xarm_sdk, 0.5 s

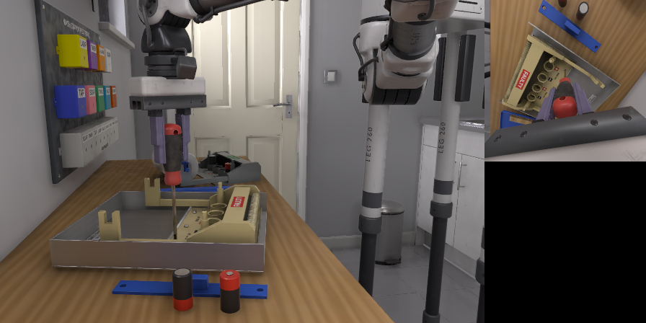R 673 -47 172, 0 0 -100, 97 24 0, 31. Base. Camera 861 564 278, -45 -87 -19, -89 46 -1
arm.set_servo_cartesian([672.9, -47.0, 172.1, -179.8, 0.2, 103.7])
arm.set_gripper_position(236)
base.move(0.0, 0.0, 0.0)

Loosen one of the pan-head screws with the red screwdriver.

arm.set_servo_cartesian([672.8, -47.0, 182.4, -179.8, 0.2, 83.9])
arm.set_gripper_position(161)
